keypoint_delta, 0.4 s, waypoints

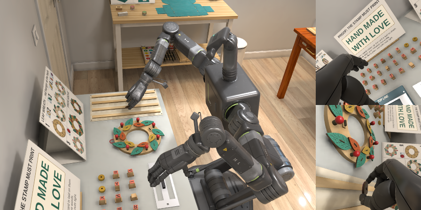R -106 1016 1278, -47 87 14, -27 0 -96, 14, tips 15 26 124, 15 68 126, 6 43 70, -10 40 62, -22 39 56. L 63 790 638, -2 100 0, 98 2 17, 96, tips 15 12 123, 21 -106 124, 4 -106 125, -13 -107 122, -28 -104 102. Base. Camera 1898, 2 62 78, 100 -3 0

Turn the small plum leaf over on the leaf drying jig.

R447482509608528470604530503t500504499i501496499m500500500r500500500l500500501 L500500501 B500500500
